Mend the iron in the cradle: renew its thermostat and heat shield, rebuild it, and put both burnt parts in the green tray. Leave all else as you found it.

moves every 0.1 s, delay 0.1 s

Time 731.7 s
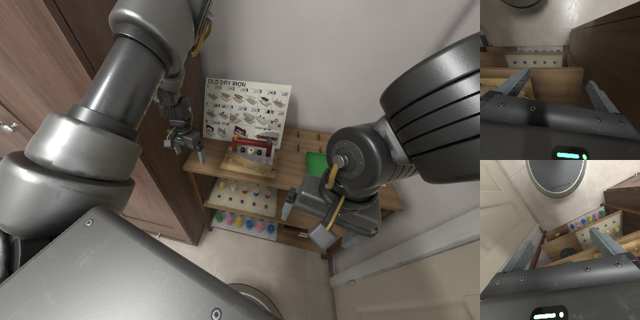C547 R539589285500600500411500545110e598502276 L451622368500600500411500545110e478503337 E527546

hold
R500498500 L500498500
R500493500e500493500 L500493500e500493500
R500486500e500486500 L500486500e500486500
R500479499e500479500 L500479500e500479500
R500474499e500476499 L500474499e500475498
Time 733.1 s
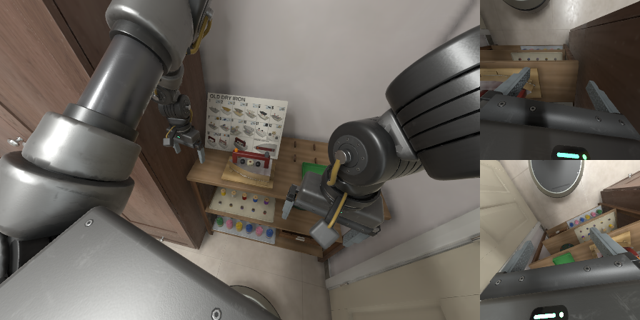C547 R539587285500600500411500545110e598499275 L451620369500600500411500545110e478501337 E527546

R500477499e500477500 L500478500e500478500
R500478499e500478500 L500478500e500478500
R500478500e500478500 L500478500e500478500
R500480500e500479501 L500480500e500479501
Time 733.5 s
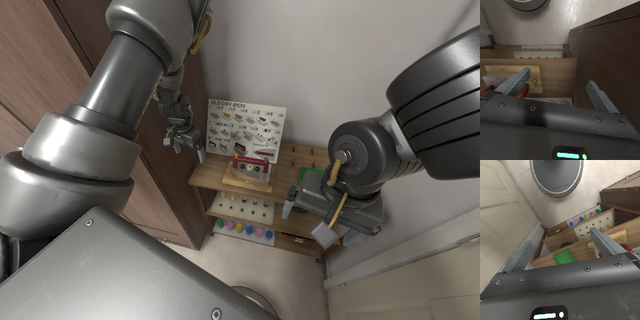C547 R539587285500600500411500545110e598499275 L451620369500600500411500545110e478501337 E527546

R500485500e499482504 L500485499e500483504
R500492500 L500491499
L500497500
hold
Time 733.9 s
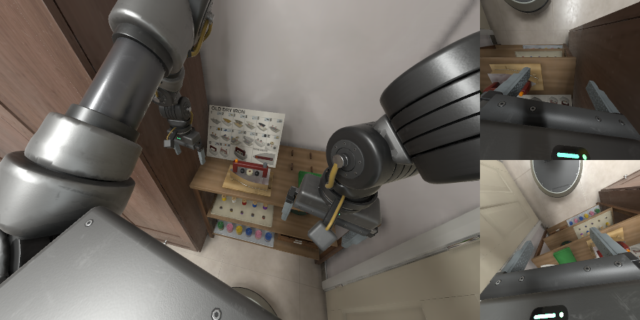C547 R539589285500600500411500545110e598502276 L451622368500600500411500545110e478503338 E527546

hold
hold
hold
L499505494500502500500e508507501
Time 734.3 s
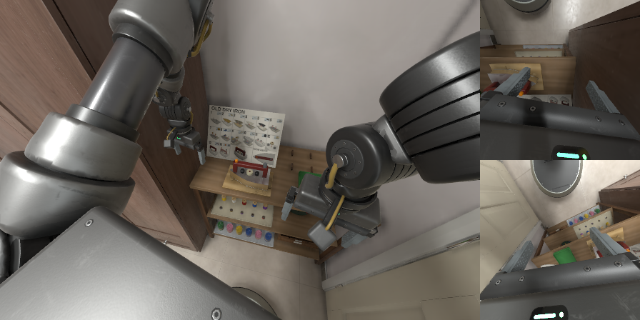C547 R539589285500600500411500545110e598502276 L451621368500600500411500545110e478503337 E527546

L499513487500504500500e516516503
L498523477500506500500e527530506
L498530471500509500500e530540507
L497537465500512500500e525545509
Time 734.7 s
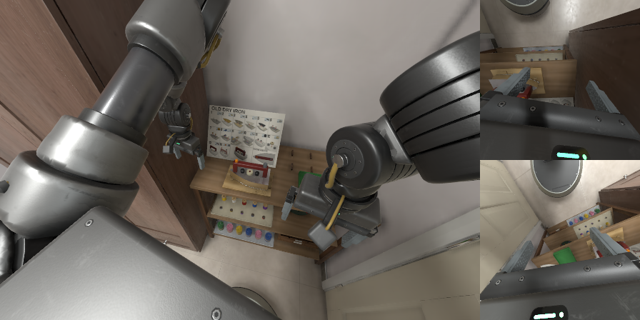C547 R539589285500600500411500545110e598502276 L451628362500600500414500550110e487513339 E527546

L495542462500514500500e522551510
L493544461500516500500e513552512
L492545461500517500500e510557511
L492545462500518500500e506560509
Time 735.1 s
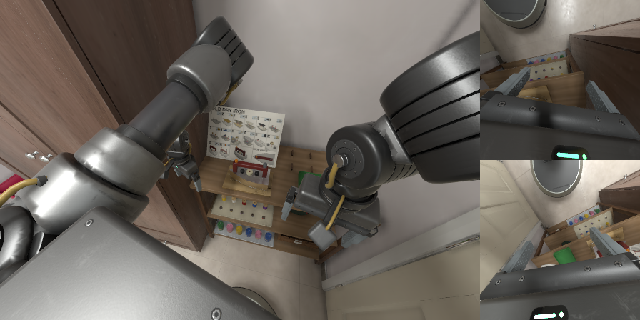C547 R539589285500600500411500545110e598502276 L449644348500600500425500567110e492534344 E527546

L492546462500518500500e502562508
L491546463500518500500e501566503
L489546463500517500500e499569499
L488547464500517500500e500574492
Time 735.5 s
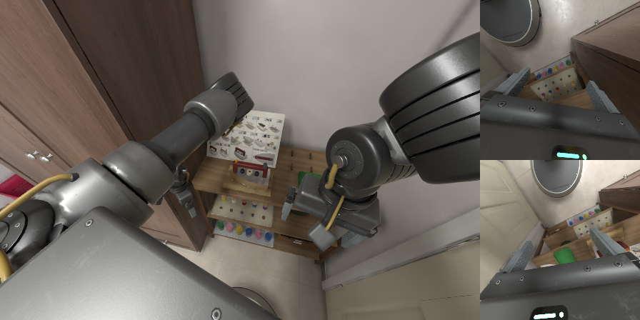C547 R539589285500600500411500545110e598502276 L445663333500600500444500583110e494560345 E527546

L487546465500517500500e496568490
L487547466500518500500e494569483
L486547466500517500500e493567478
L485547466500517500500e492564475
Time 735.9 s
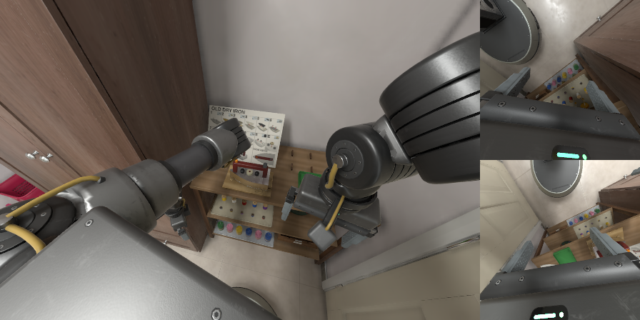C547 R539589285500600500411500545110e598502276 L440681320500600500465500594110e492587339 E527546

L484546467501517500500
L484546467501518500500
L482547467500518500500
L481547468500518500500
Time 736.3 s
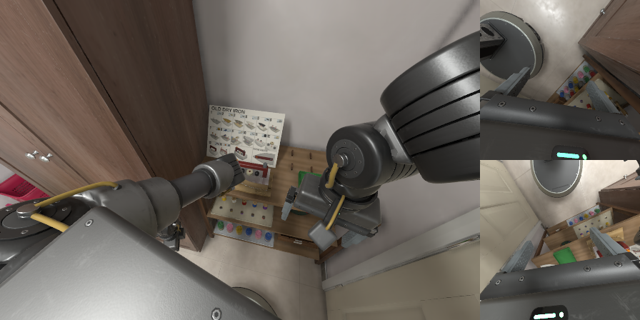C547 R539589285500600500411500545110e598501276 L434699307500600500488500599110e488608328 E527546

L481546469500517500500
L479545469500517500500
L478545469500517500500e488539456
L476545469501518500500e486537455
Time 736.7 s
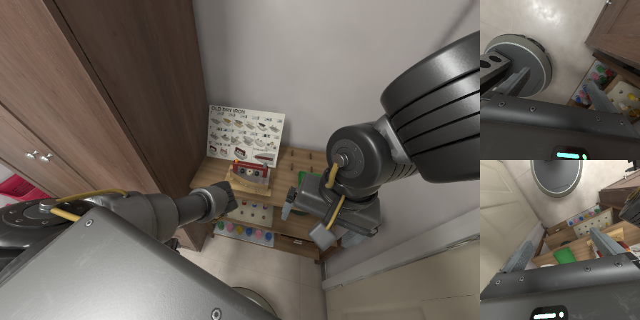C547 R539589285500600500411500545110e598501276 L426718294500600500512500599110e482625314 E527546

L476544469501517500500e481532460
L474543470501517501500e475528466
L472542471500517501500e474527461
R500500500 L471541471500518501500e470525459
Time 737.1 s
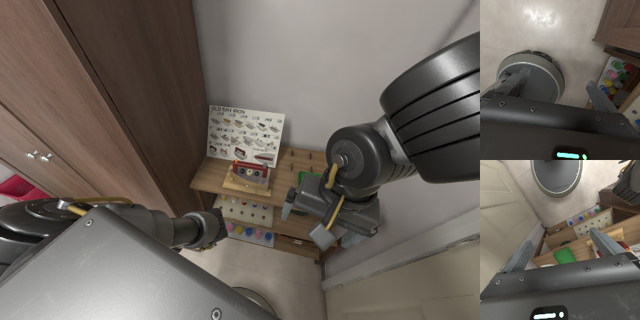C547 R539589285500600500411500545110e598502276 L416736282501600500536500593110e473637298 E527546

L469540470501518501500e466523457
L467539470501517501500e461521454
L466537470501517501500e457518451
L467533471500516500500e454513456
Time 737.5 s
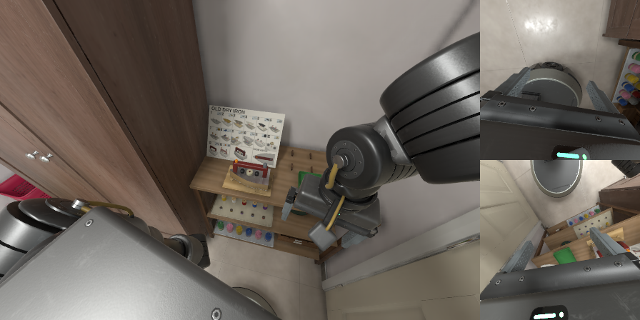C547 R539589285500600500411500545110e598502276 L404752270500600500557500582110e457646280 E527546

L468528474501515500500e451508465
L471522479501512501500e453503473
L476516482501509501500
L483511487500506500500
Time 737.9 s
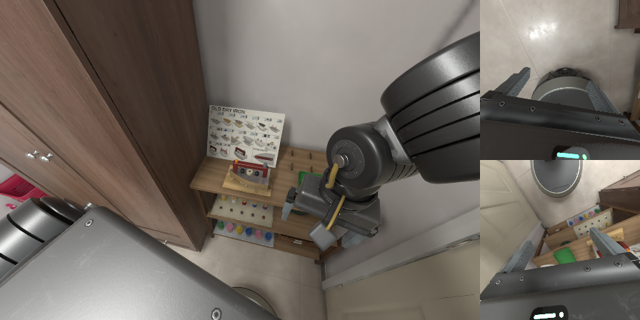C547 R539589285500600500411500545110e598502276 L393763260500600500571500570110e439648268 E527546

L488506491500504500500
L494503496
hold
hold
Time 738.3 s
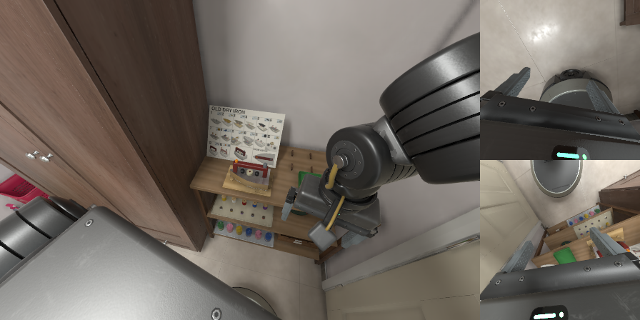C547 R539589285500600500411500545110e598502276 L388766257500600500575500566110e432647265 E527546

hold
B500500503
B500500510
L500500499 B500500521
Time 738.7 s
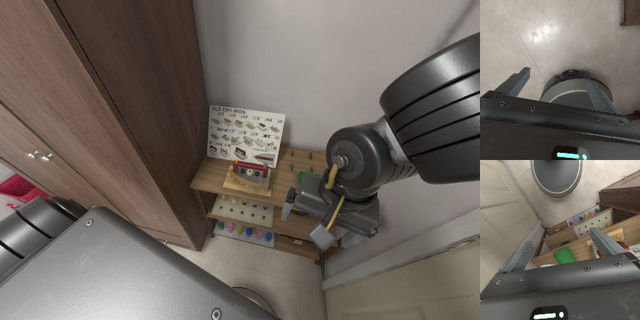C547 R539589285500600500411500545110e598502276 L388766257500600500575500567110e432647265 E527546

B500500533
L499500499 B500500544
L499500499 B500500554
R499500500 B500500561
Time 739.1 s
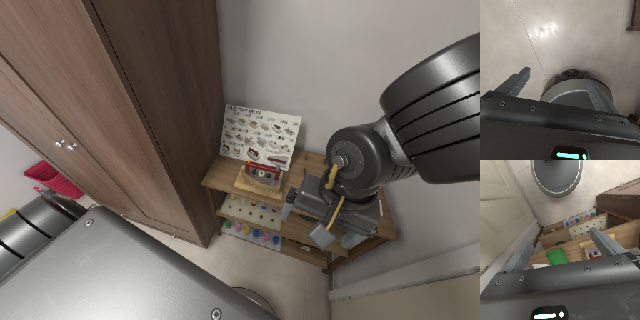C547 R539589285500600500411500545110e598502276 L388766257500600500575500567110e432647265 E527546

R499500500 B500500569
B500500573
L500500500500499500500 B500500577
B500500580
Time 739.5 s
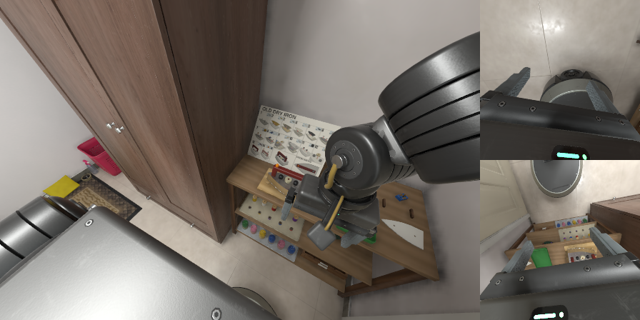C547 R539589285500600500411500545110e598502276 L388766257500600500574500567110e432647264 E527546

B500500581
L500500499 B500500579
B500500577
B500500572
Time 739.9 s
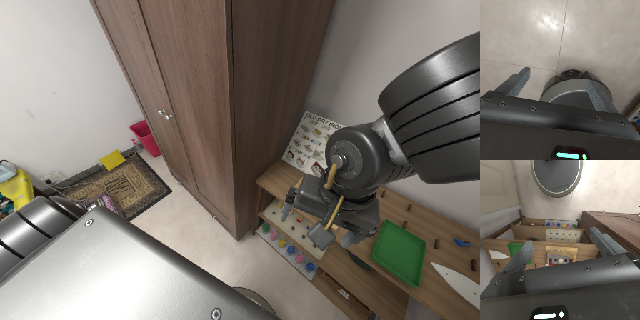C547 R539589285500600500411500545110e598502276 L388766257500600500574500567110e432647264 E527546

B500500566
B500500558
L500500501 B500500550
B500500541
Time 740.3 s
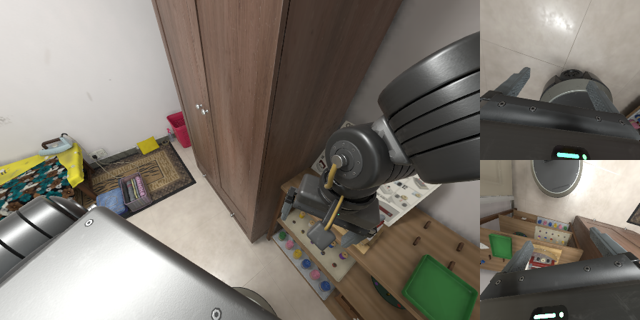C547 R539589285500600500411500545110e598502276 L388766257500600500574500567110e432647264 E527546

L500499501 B500500529
B500500518
L501500501500501500500
R502500499
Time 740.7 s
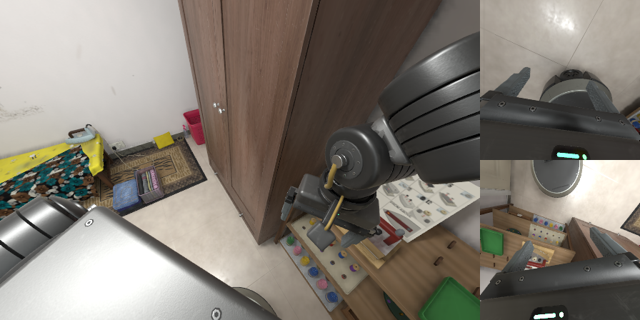C547 R539589285500600500411500545110e598502276 L388766257500600500574500567110e433647265 E527546

hold
hold
hold
hold
E492501
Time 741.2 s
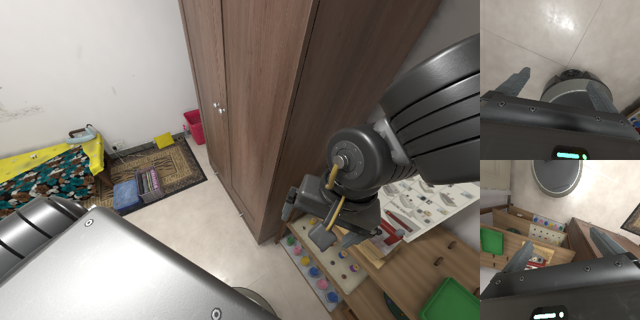C547 R539589285500600500411500545110e598502276 L388766257500600500575500567110e432647265 E527546

E470504
E438508
E404512
E376516
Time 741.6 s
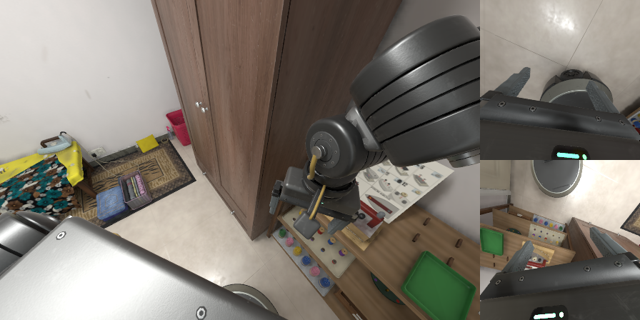C548 R527589292500600500403500526110e586501295 L385765234500600500559500580110e427647250 E515548

E358518
E352519
E358518
E375516
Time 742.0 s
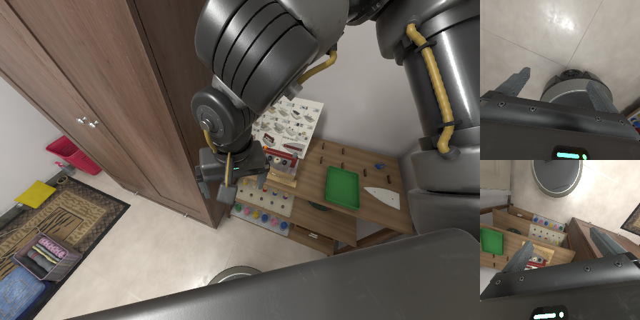C553 R487587297500600500406500466110e534500334 L404764168500600500503500600110e429645205 E480552

E403513
E439508
hold
hold
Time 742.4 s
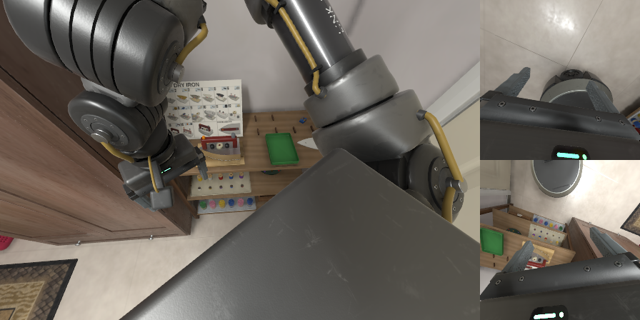C555 R466586289500600500423500437110e498499339 L430763140500600500469500595110e441644183 E461555

hold
hold
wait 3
R500496500e500496500 L500496500e500496500
R500489500e500489500 L500489500e500489500
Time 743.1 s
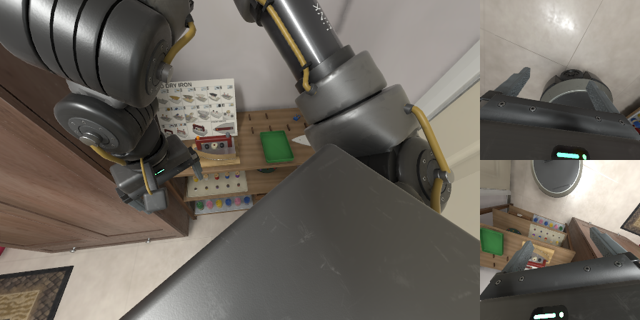C555 R466586289500600500423500436110e497499339 L432763139500600500468500595110e442644183 E460555

R500480500e501481500 L500481500e500482501
R501474500e502476500 L500474500e501479506
R501472500e502474500 L500472500e501478508
R500475500e501476500 L500474500e501478505
